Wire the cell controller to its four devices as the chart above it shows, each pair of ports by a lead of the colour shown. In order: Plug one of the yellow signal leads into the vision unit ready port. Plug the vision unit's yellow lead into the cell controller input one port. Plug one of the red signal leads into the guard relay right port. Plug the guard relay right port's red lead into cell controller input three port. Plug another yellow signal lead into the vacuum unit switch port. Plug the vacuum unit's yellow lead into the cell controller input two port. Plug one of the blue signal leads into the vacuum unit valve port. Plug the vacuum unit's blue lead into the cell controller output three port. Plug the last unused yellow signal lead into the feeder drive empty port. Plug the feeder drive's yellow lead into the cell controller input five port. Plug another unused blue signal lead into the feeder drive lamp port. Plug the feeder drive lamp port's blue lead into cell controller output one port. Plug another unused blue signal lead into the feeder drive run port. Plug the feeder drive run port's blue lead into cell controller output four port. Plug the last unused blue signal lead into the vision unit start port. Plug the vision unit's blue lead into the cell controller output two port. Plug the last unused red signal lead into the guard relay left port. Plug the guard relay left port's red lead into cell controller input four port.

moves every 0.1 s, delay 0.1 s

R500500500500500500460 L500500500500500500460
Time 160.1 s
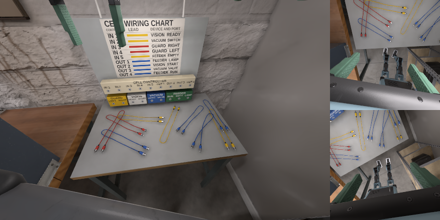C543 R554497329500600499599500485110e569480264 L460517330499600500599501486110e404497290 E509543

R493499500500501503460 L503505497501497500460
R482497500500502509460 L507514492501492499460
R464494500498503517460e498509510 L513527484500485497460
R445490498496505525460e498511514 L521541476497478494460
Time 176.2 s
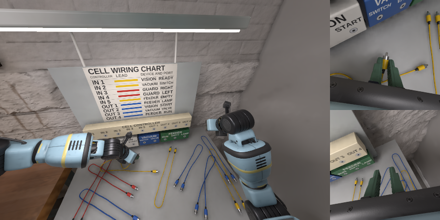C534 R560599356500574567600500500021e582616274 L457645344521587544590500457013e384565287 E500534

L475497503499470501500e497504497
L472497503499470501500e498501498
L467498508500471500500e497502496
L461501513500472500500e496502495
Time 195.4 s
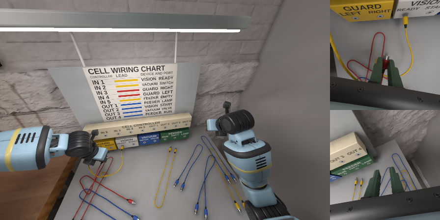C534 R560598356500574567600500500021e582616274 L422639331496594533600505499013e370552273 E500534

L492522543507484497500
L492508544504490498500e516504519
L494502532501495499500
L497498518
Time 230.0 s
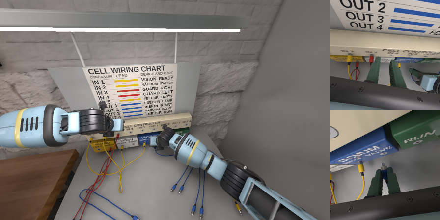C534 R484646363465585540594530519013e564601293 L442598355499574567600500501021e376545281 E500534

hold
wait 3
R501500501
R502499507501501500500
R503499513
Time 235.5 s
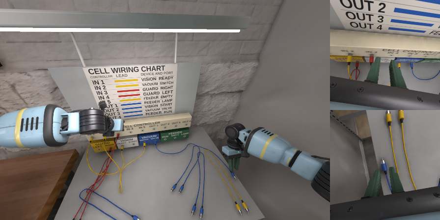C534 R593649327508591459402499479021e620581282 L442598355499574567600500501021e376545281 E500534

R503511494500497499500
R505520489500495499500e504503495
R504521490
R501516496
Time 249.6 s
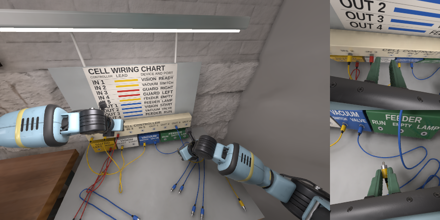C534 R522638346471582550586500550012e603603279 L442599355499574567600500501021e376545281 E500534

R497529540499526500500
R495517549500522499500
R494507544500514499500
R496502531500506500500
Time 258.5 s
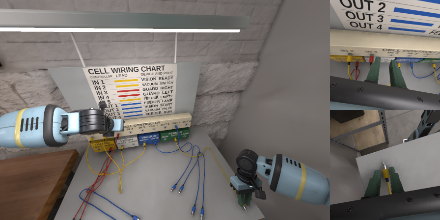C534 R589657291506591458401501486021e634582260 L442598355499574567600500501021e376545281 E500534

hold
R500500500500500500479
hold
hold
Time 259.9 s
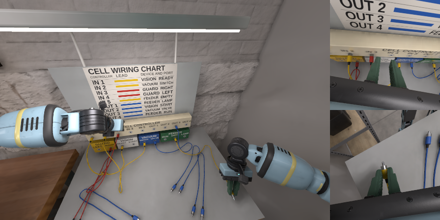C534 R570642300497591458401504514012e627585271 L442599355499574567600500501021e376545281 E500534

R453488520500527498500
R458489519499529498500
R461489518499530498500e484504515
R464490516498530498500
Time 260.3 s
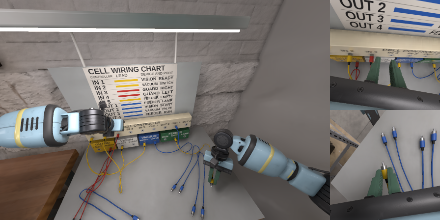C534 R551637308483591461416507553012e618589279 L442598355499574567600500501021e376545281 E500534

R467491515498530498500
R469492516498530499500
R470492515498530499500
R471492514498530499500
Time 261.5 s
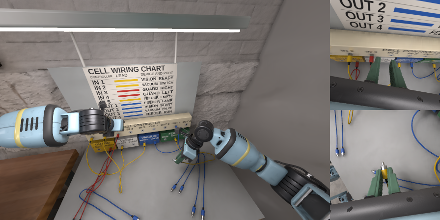C534 R513627327455589497533520592012e600596287 L442598355499574567600500501021e376545281 E500534

R470491516497530502500
R469490517497530502500
R467490519498530502500
R463489520498529502500
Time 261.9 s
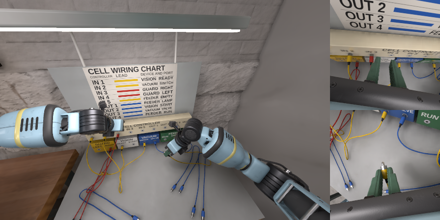C534 R499623335455588514569524568012e588598291 L442598355499574567600500501021e376545281 E500534

R459488521498528502500
R456487523499527502500
R453487525499525502500
R452489529499521502500
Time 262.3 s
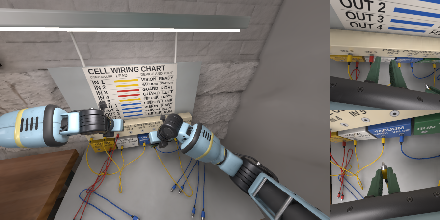C534 R481618345461588529589528535012e566596297 L442598355499574567600500501021e376545281 E500534

R455495531500517501500e447479509
R470504529500511501500e463482505
R486509523500505501500
R497508514
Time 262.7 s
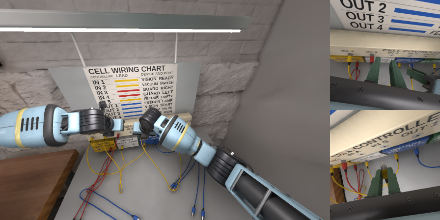C534 R467618357466587534594529519012e550589299 L442599355499574567600500501021e376545281 E500534

R500503505501500500500
hold
hold
hold
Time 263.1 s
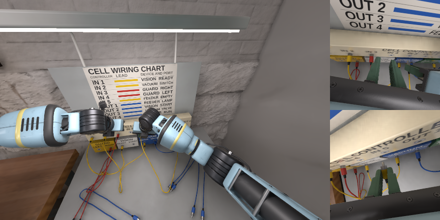C534 R467619359466587535594529519012e549589299 L442599355499574567600500501021e376545281 E500534

hold
R501500501
R504501505
R507502509499500500500
R505502510
R500500509
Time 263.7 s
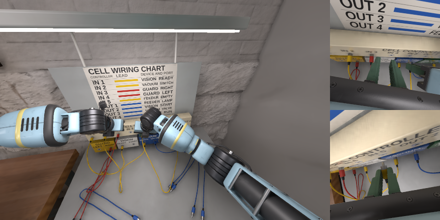C534 R468619361466587534594529518012e549588300 L442599355499574567600500501021e376545281 E500534

R498500509
R498500510
R498500512
R498501513
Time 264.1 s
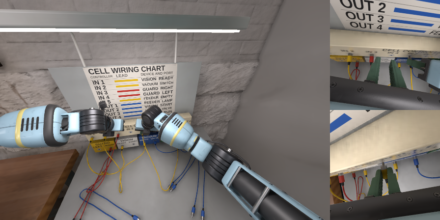C534 R468619365466588534594529519012e546585301 L442598355499574567600500501021e376545282 E500534

R499501511501501500500
hold
hold
hold
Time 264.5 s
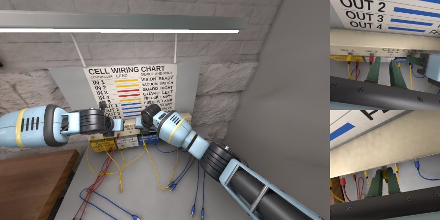C534 R467619367466588533594529519012e545584301 L442598355499574567600500501021e376545282 E500534

hold
hold
R500501504501501500515
R501499499500500500514
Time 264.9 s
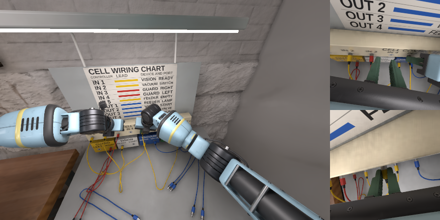C534 R467619367466588533594529518013e545584301 L442598355499574567600500501021e376545282 E500534

R506492492
R512487481500498500500
R523494470501490499500
R531506462502480497500
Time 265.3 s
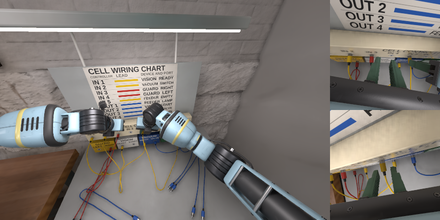C534 R473616359464588532593529525026e554588301 L442598355499574567600500501021e376545281 E500534

R531515464503473497500e547519493
R525516470503470497495e540511494
R519515475504469497500
R516512478504468497500
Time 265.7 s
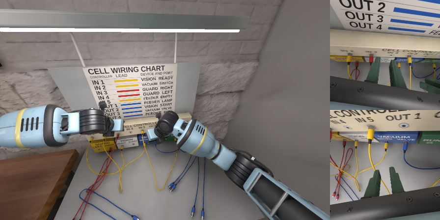C534 R484622345458588520575522562021e571594297 L442599355499574567600500501021e376545281 E500534

R515511480504468498500
R515511481504468499500
R514510482505468499500
R514509483505469500500
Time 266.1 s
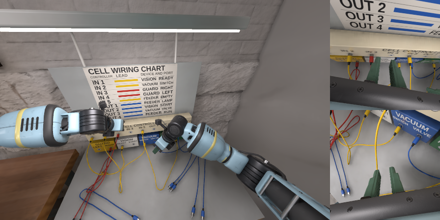C534 R490627337454589504538515591021e580595296 L442598355499574567600500501021e376545281 E500534

R514509482505469500500
R514510481505468501500
R515510481505468501500
R517511481504469502500
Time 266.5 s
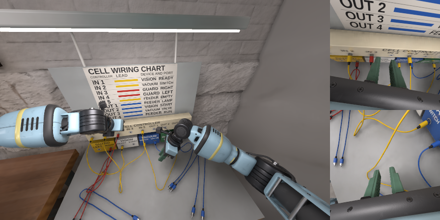C534 R497631329454588489492508599021e586595294 L442599355499574567600500501021e376545281 E500534

R519512479504469502500
R521515476504469503500
R523524473503470503500
R524532473502472503500
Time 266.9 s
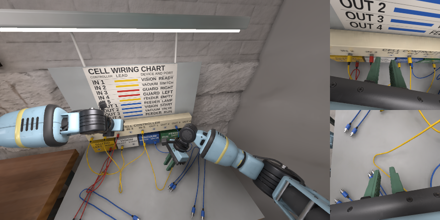C534 R506638319459587473448502586021e592596291 L442599355499574567600500501021e376545281 E500534

R516532481502481502500
R508528492501490501500
R502517498
R500506500500499500500
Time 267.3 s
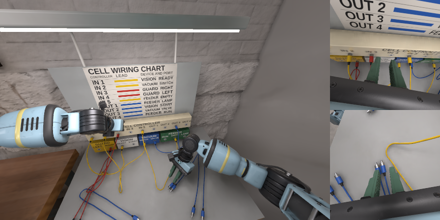C534 R511649314463587467433500574021e594600287 L442599355499574567600500501021e376545281 E500534

hold
hold
R492502492500500500488
R485505483
R483507479
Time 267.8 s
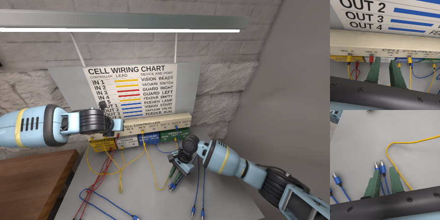C534 R508650311463587466433500574013e592601287 L442598355499574567600500501021e376545281 E500534

R485507482
R491510489
R497513496
R500512500
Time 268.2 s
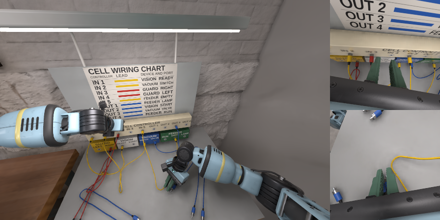C534 R503654305463587467433500574009e590604285 L442599355499574567600500501021e376545281 E500534

R500509500
R500505500
hold
hold
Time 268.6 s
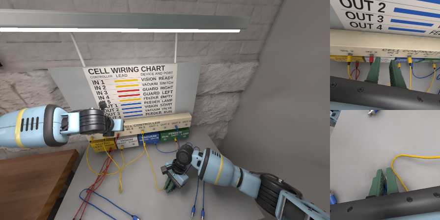C534 R503657305463587467433500574009e590605284 L442598355499574567600500501021e376545281 E500534

R500500500500500499492
hold
hold
hold
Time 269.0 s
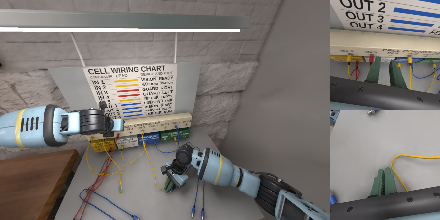C534 R503657305464587467433500574004e590605285 L442599355499574567600500501021e376545281 E500534

R498500500
R486497499
R472495497
R465498496
R467503497500500500515
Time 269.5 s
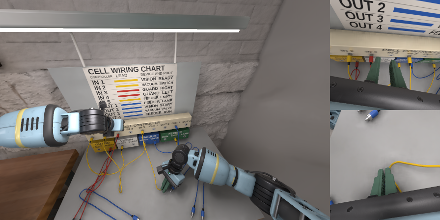C534 R495656304464587466433500574004e581606287 L442598355499574567600500501021e376545281 E500534

R480504498500500501507
R493502499
hold
R501498500500500500510
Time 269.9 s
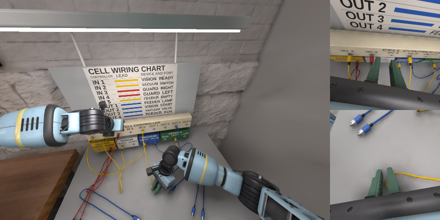C534 R488657303463587466433500574011e577606287 L442599355499574567600500501021e376545281 E500534

R500490500e503494505
R501482502
R511483507
R521489513
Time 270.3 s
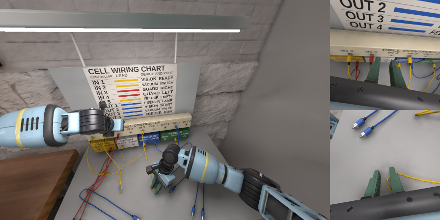C534 R489652304463587467433500574021e580604289 L442598355499574567600500501021e376545281 E500534

R525492517
R524492516
R515495510
hold
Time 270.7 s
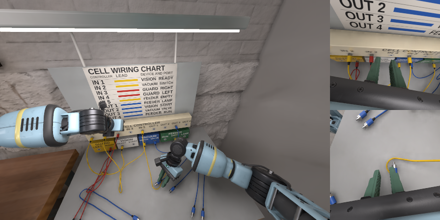C534 R499649310463587466433500574021e585601290 L442599355499574567600500501021e376545281 E500534

hold
hold
hold
R488511504500506500500
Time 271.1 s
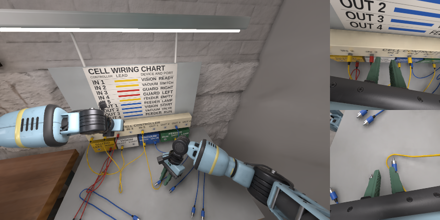C534 R499648311463587466433500574021e585601290 L442599355499574567600500501021e376545281 E500534

R477521508500511500500
R481523506500509500500
R492517502
R499509500
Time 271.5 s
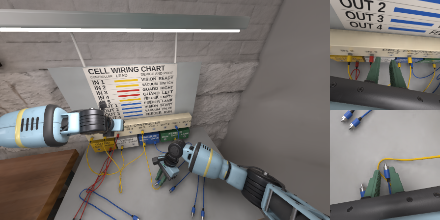C534 R493656313460587470441500581021e580604288 L442599355499574567600500501021e376545281 E500534

R501503500
hold
R501502500500500499479
hold
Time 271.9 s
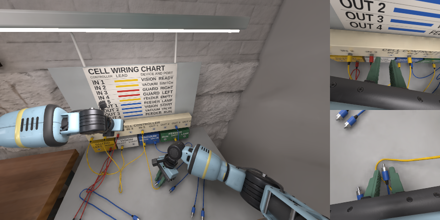C534 R492657313459587471441500581021e579605288 L442598355499574567600500501021e376545281 E500534

hold
hold
hold
hold
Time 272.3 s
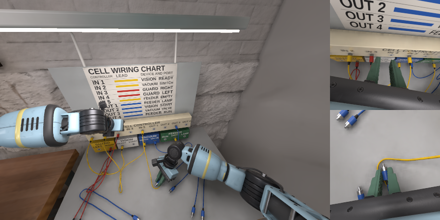C534 R492657313460587470441501581013e579605288 L442599355499574567600500501021e376545281 E500534

R493495496
R484488490
R468485478
R456484469500500501500
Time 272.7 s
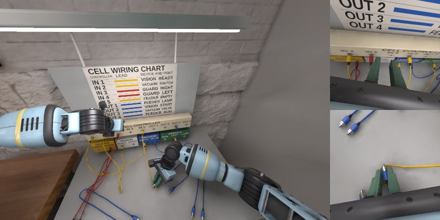C534 R485653308460587471441500581013e576605289 L442598355499574567600500501021e376545281 E500534

R453478467500501501500
R461470474500503500500
R488463493499507500500
R516459513499511500500
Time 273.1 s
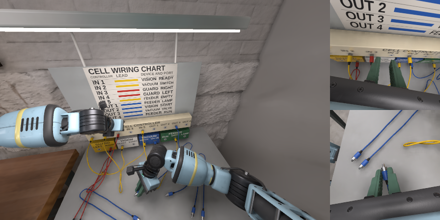C534 R472641298458587473446500584013e567604290 L442598355499574567600500501021e376545281 E500534

R537466528500515500500
R546477535500518500500
R548483537499522500500
R547484536500525500500
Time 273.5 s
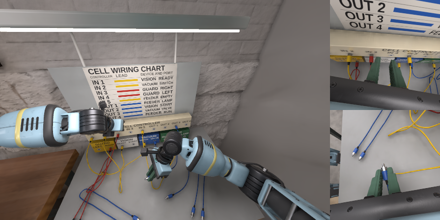C534 R489629312453587485470500595013e583600291 L442599355499574567600500501021e376545281 E500534

R544485534500527500500
R542486533500529500500
R540486532500530500500
R539487531500530499500
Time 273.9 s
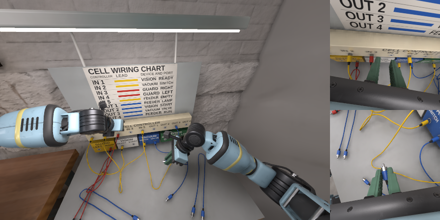C534 R507623326451587506513500599013e598598287 L442598355499574567600500501021e376545281 E500534

R539488530500530499500
R539488529500530500500
R539487529500530500500
R540488529500530499500
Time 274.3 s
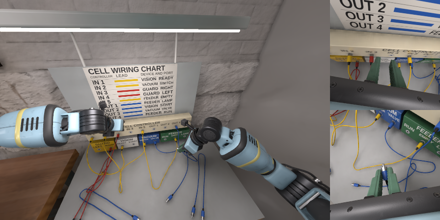C534 R524618339459587527555500583013e606595284 L442598355499574567600500501021e376545281 E500534

R541497529500530499500
R539511526499529500500e510499493
R528532516499527500500
R515550507500525499500
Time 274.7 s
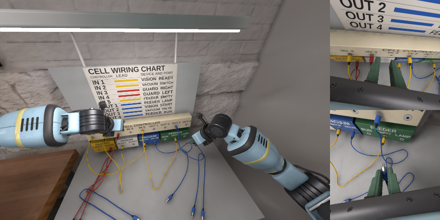C534 R539622350474588541585501552013e610596280 L442599355499574567600500501021e376545281 E500534

R504559507500522499500
R499556515500518499500
R495540533500515499500
R491522548500512500500
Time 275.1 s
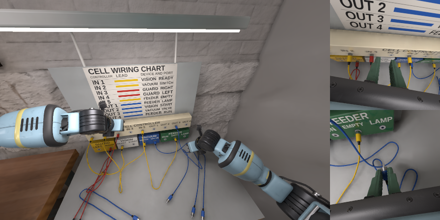C534 R540644358488588546597500526013e600605279 L442598355499574567600500501021e376545281 E500534

R490508545500507500500
R492502532501503500500
R496500516
hold
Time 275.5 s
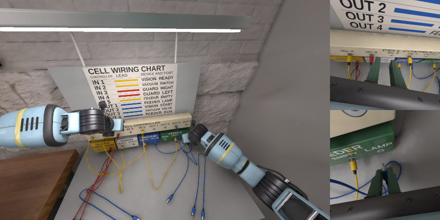C534 R537646372491588547598500518013e590603286 L442598355499574567600500501021e376545281 E500534

hold
hold
R499500501
hold
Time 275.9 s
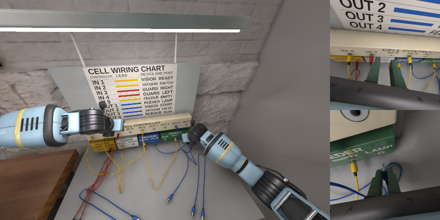C534 R537646373491588547598500519013e589603286 L442598355499574567600500501021e376545281 E500534

hold
hold
hold
hold
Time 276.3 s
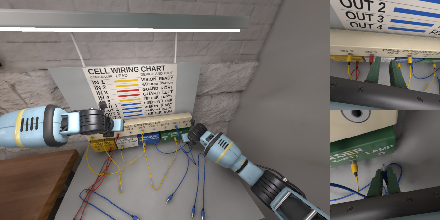C534 R536646373491588547598500519013e589603287 L442598355499574567600500501021e376545281 E500534

hold
hold
R500499508501500500500
R499499515502500500500
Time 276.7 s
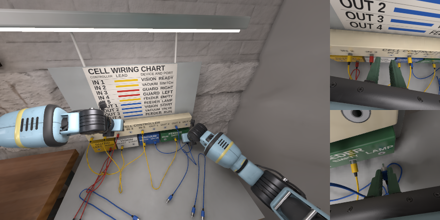C534 R536646374491587548598500519013e589603287 L442598355499574567600500501021e376545281 E500534

R498499517
R497500514
R497500512
R498500511
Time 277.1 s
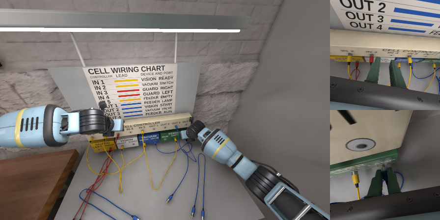C534 R535646380491587548598499519013e584601291 L442598355499574567600500501021e376545281 E500534

R498500509
hold
R499500505502499501500
hold
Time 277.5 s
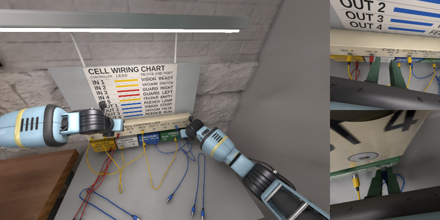C534 R535646381491587548598500519013e583600291 L442598355499574567600500501021e376545282 E500534

hold
hold
R499500503500500500515
R500499500500500500513
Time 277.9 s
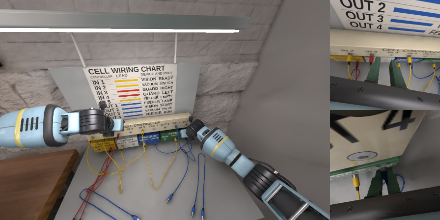C534 R535646382491587548598500520021e583600292 L442598355499574567600500501021e376545282 E500534

R502493489
R504485477500499500500
R507481461501493500500e536504482
R508481450501485500500e546502476
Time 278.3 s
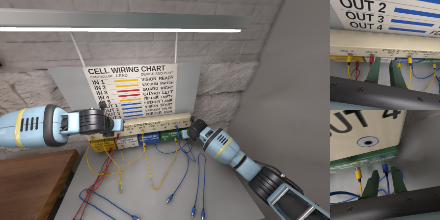C534 R537640372489587548597500524026e592601287 L442598355499574567600500501021e376545281 E500534

R507472454500478500500
R503461465500474500495
R497457479500471501500
R493461486500469501500
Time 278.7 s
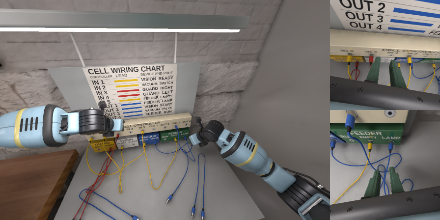C534 R538626356472586542582499557021e608596281 L442598355499574567600500501021e376545281 E500534

R487472482500468501500
R483487475500468501500
R481501471501468501500
R482508471501468501500
